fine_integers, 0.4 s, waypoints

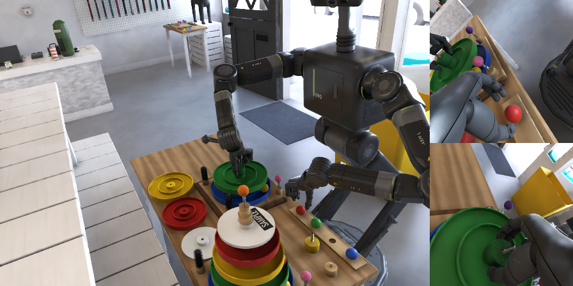R 401 -112 117, 0 1 -100, -74 -67 0, 48, tips 15 15 124, 24 78 125, 6 78 125, -10 40 66, -21 39 60. L 282 128 62, 0 0 -100, 3 100 0, 47, tips 15 -16 124, 24 -78 125, 6 -78 125, -10 -40 66, -21 -39 59. Base. Camera 890 880 845, -33 -81 -48, -90 42 -10
40148,-11238,11671,-28672,12706,13,4769,1529,1541,12441,2392,7820,12490,628,7801,12507,-957,4025,6628,-2135,3922,5969,28218,12790,6195,394,31403,-32,4685,1517,-1607,12431,2402,-7787,12518,644,-7799,12533,-981,-4047,6619,-2128,-3910,5944,0,0,0

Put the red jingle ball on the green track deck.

40182,-11241,11671,-28548,13030,7,3757,1532,2082,12442,2392,7320,12490,627,7254,12507,-961,4030,6582,-2119,3923,5978,28233,12794,6185,392,31403,-39,4696,1525,-1586,12432,2400,-7805,12520,640,-7826,12528,-983,-4049,6574,-2105,-3954,5917,-9,9,0
